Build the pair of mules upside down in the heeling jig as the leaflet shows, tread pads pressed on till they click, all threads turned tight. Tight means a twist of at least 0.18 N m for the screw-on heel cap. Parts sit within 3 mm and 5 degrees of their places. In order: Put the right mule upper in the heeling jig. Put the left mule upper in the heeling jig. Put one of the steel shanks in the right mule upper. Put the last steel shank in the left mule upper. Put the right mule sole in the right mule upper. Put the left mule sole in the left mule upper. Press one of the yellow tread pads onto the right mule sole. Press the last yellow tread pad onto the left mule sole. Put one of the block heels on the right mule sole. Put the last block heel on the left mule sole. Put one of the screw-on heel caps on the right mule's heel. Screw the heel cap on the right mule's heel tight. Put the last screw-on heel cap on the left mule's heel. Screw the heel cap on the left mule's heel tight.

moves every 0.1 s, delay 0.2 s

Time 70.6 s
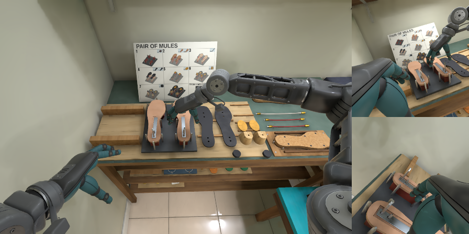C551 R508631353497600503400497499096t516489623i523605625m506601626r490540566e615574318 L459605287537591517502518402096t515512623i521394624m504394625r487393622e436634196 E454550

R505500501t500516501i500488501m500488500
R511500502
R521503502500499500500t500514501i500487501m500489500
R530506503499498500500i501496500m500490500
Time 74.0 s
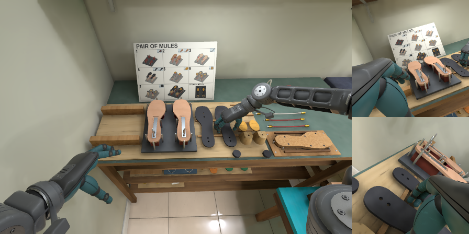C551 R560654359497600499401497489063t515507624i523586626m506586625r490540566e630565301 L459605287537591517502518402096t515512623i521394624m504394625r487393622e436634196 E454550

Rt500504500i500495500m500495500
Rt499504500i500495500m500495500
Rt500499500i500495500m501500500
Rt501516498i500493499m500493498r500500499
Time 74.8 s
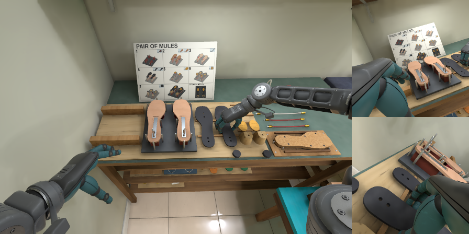C551 R560654359497600499401497489049t515514624i524578625m506578625r490540565e630565301 L459605287537591517502518402096t515512623i521394624m504394625r487393622e436634196 E454550

R500487500r500500497
R499478500r500500497
R492472500
R482467500t505546483r500501497
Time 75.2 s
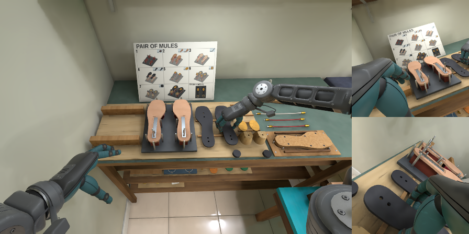C551 R560650359497600499401497489047t515515624i524578625m506577625r490540561e631565300 L459605287537591517502518402096t515512623i521394624m504394625r487393622e436634196 E454550

R470466500
R460469499501500500500
R454473499r500501498
R451476498
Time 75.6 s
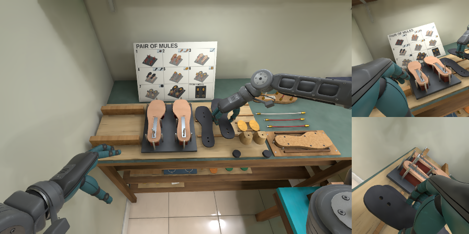C551 R551637359497600500401497489047t515515624i524578625m506577625r490541558e631563300 L459605287537591517502518402096t515512623i521394624m504394625r487393622e436634196 E454550

R450478499
R448481499501500501500r500501499
R448482499
R448483498501501500500
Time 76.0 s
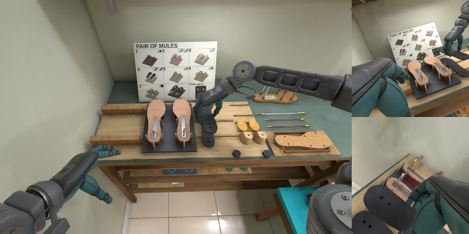C551 R533628358497600500401497489047t515515624i524578625m506577625r490542556e625567308 L459605287537591517502517402096t515512623i521394624m504394625r487393622e436634196 E454550

R448483498501501500500
R448483498
R449482499
R449483499501500500500
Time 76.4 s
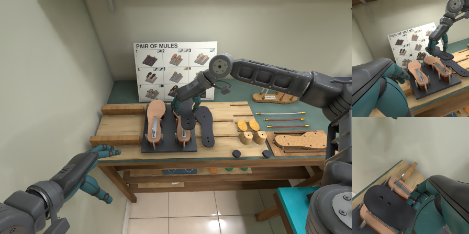C551 R508620358497600501401497490047t516515624i524578625m506577625r490543555e613574319 L459605287537591517502517402096t515512623i521394624m504394625r487393622e436634196 E454550

R449487498502500500500e457509520
R449493498e457505517
R458504499
R473517499
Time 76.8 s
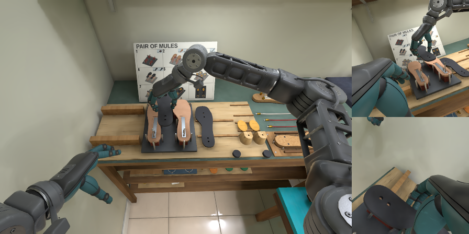C551 R489614357497600502401498490047t515515624i524578625m506577625r490543555e596579329 L459605287537591517502518402096t515512623i521394624m504394625r487393622e436634196 E454550

R488523499
R496521500
R500514500
hold
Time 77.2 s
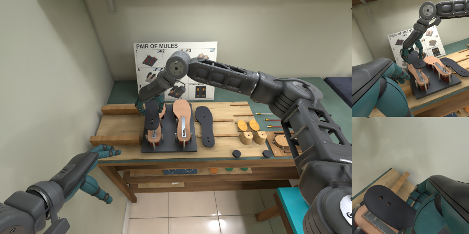C551 R476620357497600502401498490047t516515624i524578625m506577625r490543555e585582332 L459605287537591517502517402096t515512623i521394624m504394625r487393622e436634196 E454550

hold
R500500501
hold
hold
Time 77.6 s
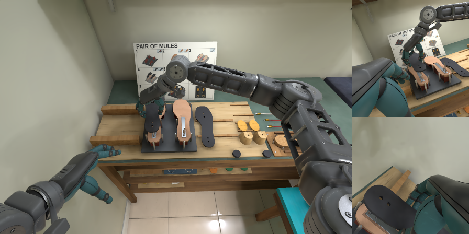C551 R476623357497600502401497490047t516515624i524578625m506577625r490543555e585583332 L459605287537591517502518402096t515512623i521394624m504394625r487393622e436634196 E454550

R500503500502501500500
R500506500503501499500
hold
R500501500
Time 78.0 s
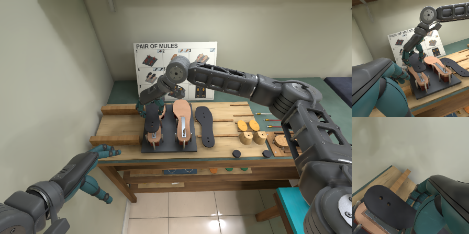C551 R476623357497600503401497490047t516515624i524578625m506577625r490543555e585583332 L459605287537591517502518402096t515512623i521394624m504394625r487393622e436634196 E454550

hold
hold
R500501500
R499503500
R500503500
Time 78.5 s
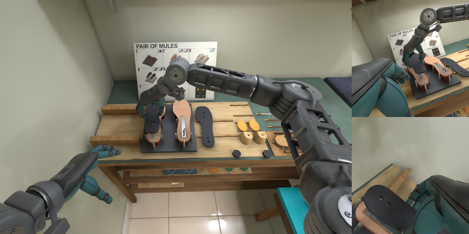C551 R476625357498600505400499491047t516515624i524578625m506577625r490543555e586584332 L459605287537591517502518402096t515512623i521394624m504394625r487393622e436634196 E454550

R500503500
R500503500
R500503500
R500502500
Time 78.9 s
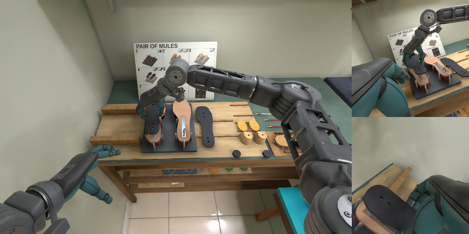C551 R476626357498600505400499491047t516515624i524578625m506577625r490543555e586584332 L459605287537591517502518402096t515512623i521394624m504394625r487393622e436634196 E454550

hold
hold
hold
R500504500
R500510500499500501500
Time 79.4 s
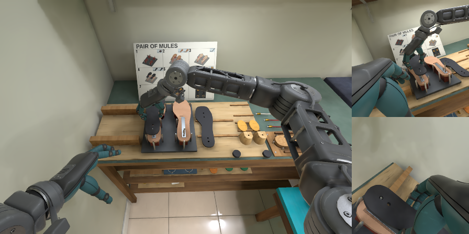C551 R476627357498600505400499491047t516515624i524578625m506577625r490543555e586584332 L459605287537591517502518402096t515512623i521394624m504394625r487393622e436634196 E454550

R500513500
R500513500500500500500
R500511500
R500511500
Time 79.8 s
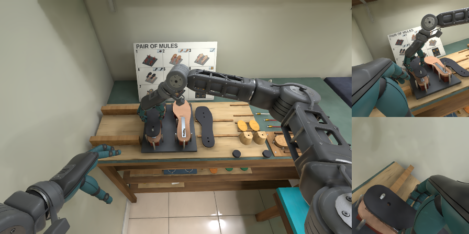C551 R476631357497600504400498491047t516515624i524578625m506577625r490543555e586585331 L459605287537591517502518402096t515512623i521394624m504394625r487393622e436634196 E454550

R500509500
R500507500
hold
R500501500
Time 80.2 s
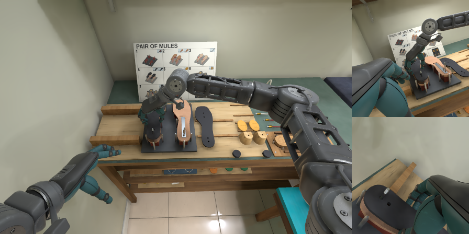C551 R476635357498600504400498491047t516515624i524578625m506577625r490543555e586587331 L459605287537591517502518402096t515512623i521394624m504394625r487393622e436634196 E454550

hold
hold
R500502500
R500504500
R500505500
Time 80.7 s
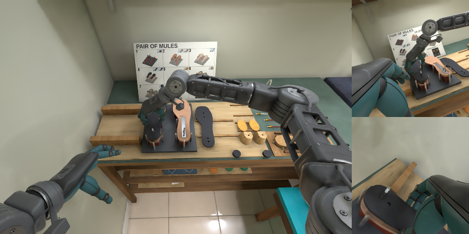C551 R476636357498600504400498491047t516515624i524578625m506577625r490543555e586587331 L459605287537591517502518402096t515512623i521394624m504394625r487393622e436634196 E454550

R500505500
R500505500t506547483i497475494m500477493
R500504500
R500503500
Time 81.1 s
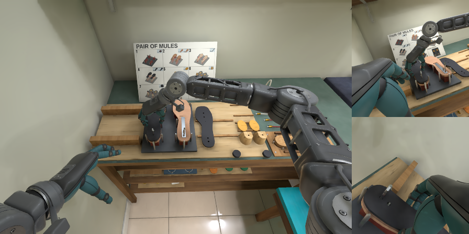C551 R476638357498600504400498491047t515515624i524578625m506577625r490543555e586588331 L459605287537591517502518402096t515512623i521394624m504394625r487393622e436634196 E454550

R500503500
hold
hold
R500501500t503536489i498481496m499482495
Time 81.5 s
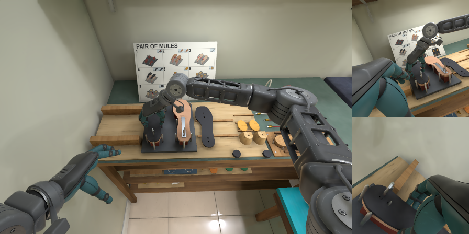C551 R476639357498600504400498491047t516515625i524578625m508577625r490543555e586588331 L459605287537591517502518402096t515512623i521394624m504394625r487393622e436634196 E454550

Rt501513498i499493499m499494499
R500502500t500499500i500501500m500501500
Rt500497500i500503500m500503500
Rt500496500i500505500m501505500
Rt500488499i500513500m500512500r500498505
Rt499491500i500510500m499510500r500498507
Rt499496500i500503500m499504500r500498508
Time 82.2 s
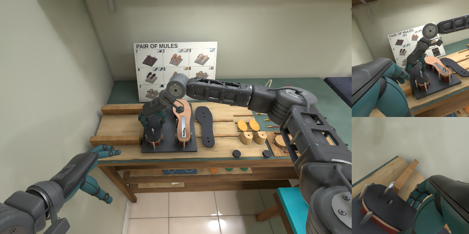C551 R476640357498600504400498491054t516512624i524581625m508581626r490543555e586588331 L459605287537591517502518402096t515512623i521394624m504394625r487393622e436634196 E454550

Rt499502500i500497500r500499506
R500499500m499498500
Rr500500502
R500499500
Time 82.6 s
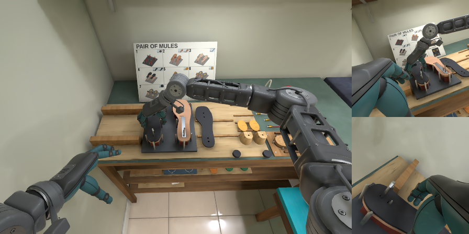C551 R476640357498600504400498491069t515504624i524588625m507589626r490540564e586588331 L459605287537591517502518402096t515512623i521394624m504394625r487393622e436634196 E454550

R500498500
R500494500
R501490500
R509487500
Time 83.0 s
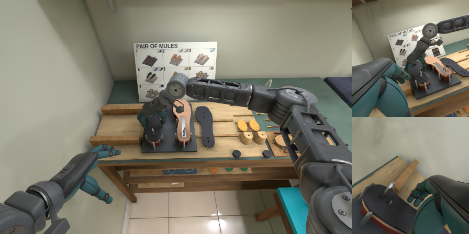C551 R476639357498600504400498491067t515506624i524587626m506588626r490540566e586588331 L459605287537591517502518402096t515512623i521394624m504394625r487393622e436634196 E454550

R520486500500501500500
R533490500499503500500
R542494499498504500500
R548498499498504500500
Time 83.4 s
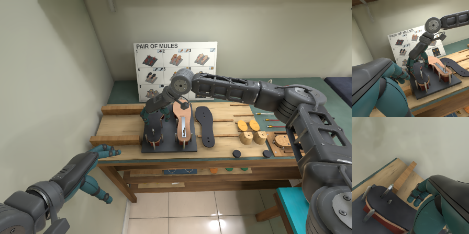C551 R482634357497600505400498492067t515506624i524587626m506588626r490540566e590586330 L459605287537591517502518402096t515512623i521394624m504394625r487393622e436634196 E454550

R551500499499504500500
R551502499499504500500
R551503499498504500500
R551504499498503500500
